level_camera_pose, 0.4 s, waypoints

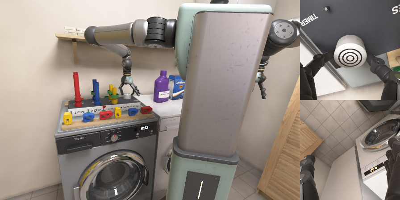R 640 198 849, 0 100 0, -99 1 15, 126, tips 0 -75 145, 23 74 147, 0 74 147, -23 74 147. L -162 301 1091, 1 99 12, -100 0 5, 57, tips 0 39 145, 23 -93 137, 0 -36 147, -23 -94 136. Base. Camera 409, 2 30 95, 100 -6 0
R660549462500600500401501515126t500500500i500500500m500500500r500500500 L460575523501599512400500505057t500500500i500500500m500500500r500500500 B500500500

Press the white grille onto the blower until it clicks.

R660549462500600500401500515126 L459573523500599512400500506066t500506500i500498499m500495500r500498499
